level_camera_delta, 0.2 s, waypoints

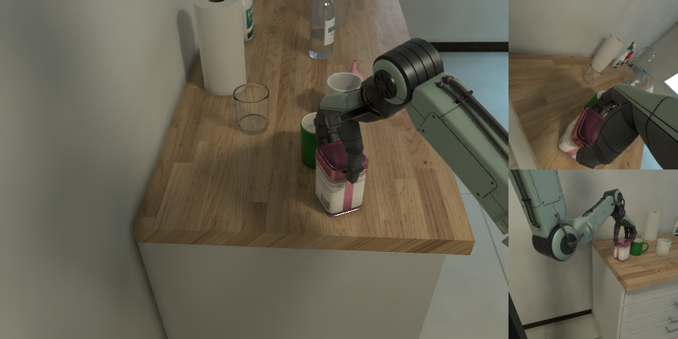R 122 564 668, 0 100 0, -33 0 94, 81, tips 20 6 149, 27 106 150, 5 106 150, -16 105 145. Camera 1589, -3 66 75, 100 5 0

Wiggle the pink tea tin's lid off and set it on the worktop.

R500500500500500500494t500505500i500496500m500501500r500495500
